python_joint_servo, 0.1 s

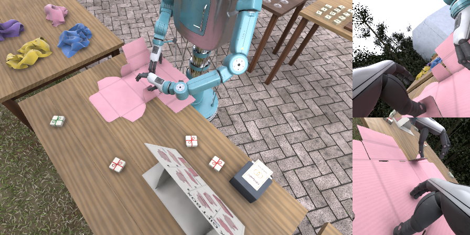R joints 4 12 -42 112 -3 -72 20, 347 -42 801, -6 -3 -100, 91 42 -6, 83, tips 16 -2 125, 21 96 125, 5 96 126. L joints 31 28 -43 68 133 -41 -103, 518 77 871, 30 -64 -71, -30 64 -70, 62, tips 15 -8 124, 21 -85 126, 4 -85 126. Torso joints 365. Base. Camera 900 717 1669, -39 -39 -83, -75 65 4
right.servo_j([0.071, 0.206, -0.726, 1.954, -0.051, -1.258, 0.349])
right.gripper.move(0.083)
right.move_thumb(0.016, -0.002, 0.125)
right.move_index(0.021, 0.096, 0.125)
right.move_middle(0.005, 0.096, 0.126)
left.servo_j([0.549, 0.482, -0.745, 1.189, 2.320, -0.716, -1.789])
left.gripper.move(0.062)
left.move_thumb(0.015, -0.008, 0.124)
left.move_index(0.021, -0.085, 0.126)
left.move_middle(0.004, -0.085, 0.126)
torso.move(0.365)
base.move(0.000, 0.000, 0.000)

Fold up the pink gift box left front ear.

right.servo_j([0.073, 0.204, -0.727, 1.939, -0.040, -1.262, 0.346])
right.move_thumb(0.015, -0.001, 0.125)
right.move_middle(0.005, 0.095, 0.126)
left.servo_j([0.520, 0.634, -0.734, 1.332, 2.378, -0.720, -1.739])
left.gripper.move(0.063)
left.move_thumb(0.016, -0.009, 0.124)
left.move_index(0.021, -0.085, 0.125)
left.move_middle(0.004, -0.085, 0.125)
